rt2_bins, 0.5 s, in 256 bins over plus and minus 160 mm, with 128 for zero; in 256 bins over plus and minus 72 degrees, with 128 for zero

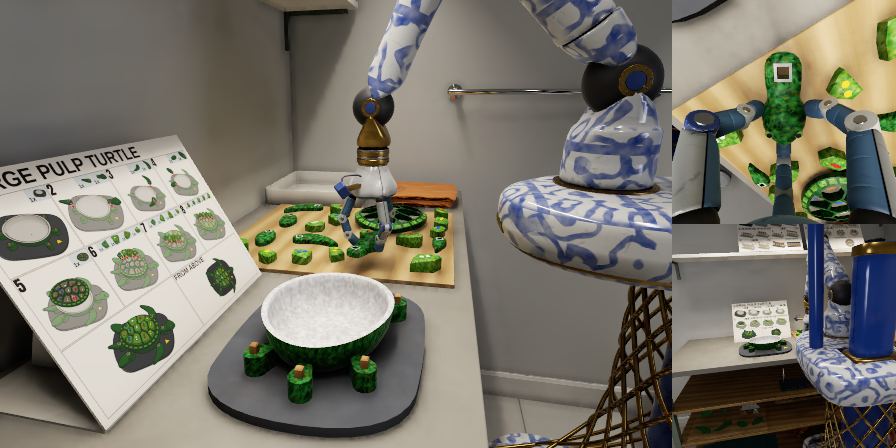R 456 17 859, -1 0 -100, 53 -85 -1, 46, tips 0 -31 146, 27 16 146, -27 15 146. Base. Camera 332 846 1149, 22 -93 -29, -97 -23 -1

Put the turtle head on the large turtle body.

0 148 181 150 128 129 168 198 128 128 128 128 128 128 128 128 128 128 128 128
